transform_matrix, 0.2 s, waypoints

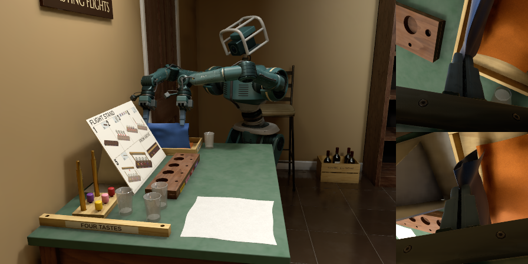R 682 -107 143, 34 24 -91, -75 -51 -42, 2. L 577 43 143, 34 23 -91, -74 -52 -42, 2. Base. Camera 1611 1181 488, -68 -69 -25, -70 71 -3
right matrix: 0.561 -0.753 0.343 0.682 -0.827 -0.505 0.245 -0.107 -0.011 -0.421 -0.907 0.143; gripper: 0.002
left matrix: 0.573 -0.744 0.343 0.577 -0.820 -0.523 0.234 0.043 0.005 -0.415 -0.910 0.143; gripper: 0.002
base: 0.000 0.000 0.000

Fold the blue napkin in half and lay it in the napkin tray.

right matrix: 0.562 -0.753 0.343 0.674 -0.827 -0.506 0.245 -0.113 -0.011 -0.422 -0.907 0.127; gripper: 0.000
left matrix: 0.573 -0.744 0.344 0.570 -0.820 -0.523 0.235 0.038 0.005 -0.416 -0.909 0.127; gripper: 0.001
